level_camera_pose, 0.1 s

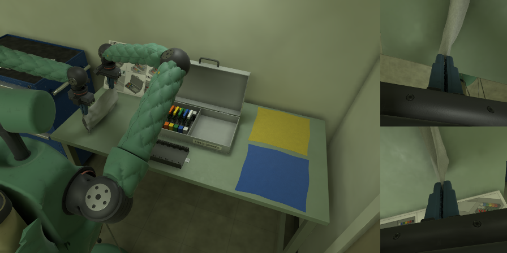R -415 843 1225, -8 100 3, -94 -9 34, 2. L -496 844 998, -8 100 3, 94 9 -33, 2. Base. Camera 1835, 2 68 73, 100 -3 0
R396711556492600503406491534002 L376711499492600503594509467002 B500500500

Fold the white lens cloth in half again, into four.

R400714555486599505407485533006 L380714498487599505593514467000
